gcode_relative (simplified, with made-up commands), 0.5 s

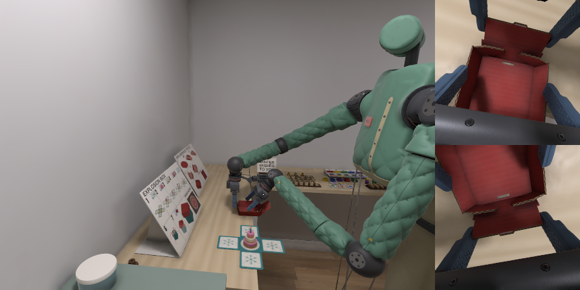R 728 -161 911, 0 0 -100, -4 100 0, 90. L 650 -164 898, 65 3 -76, 4 -100 0, 110. Base. Camera 697 942 1457, 11 -97 -20, -99 -12 0

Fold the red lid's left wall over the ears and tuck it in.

T1 G91 G1 X-6.3 Y0.1 Z1.7 A0.0 B0.0 C0.0 S87.2
